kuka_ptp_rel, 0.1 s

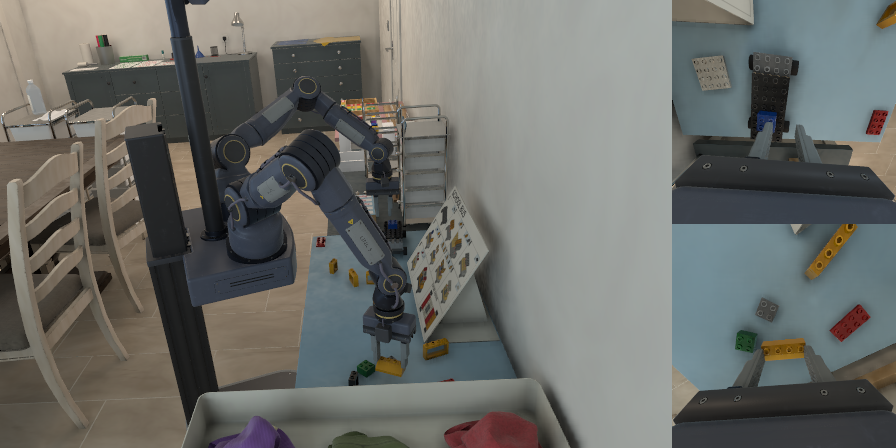R joints 70 41 19 107 -59 28 -50, 281 -502 66, 0 0 -100, 70 -71 0, 56. L joints 13 62 26 82 -57 55 -71, 548 152 120, 1 1 -100, -93 38 0, 32. Torso joints 588. Base. Camera -109 -1428 883, 26 87 -42, 94 -32 -7

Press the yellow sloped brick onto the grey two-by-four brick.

R: PTP_REL {A1 -4.10, A2 -0.64, A3 -1.08, A4 2.17, A5 -1.90, A6 -0.25, A7 4.92}
R: GRIP(45.8)
L: PTP_REL {A1 0.33, A2 -2.37, A3 -0.92, A4 5.72, A5 -1.05, A6 -2.95, A7 4.28}
L: GRIP(24.8)
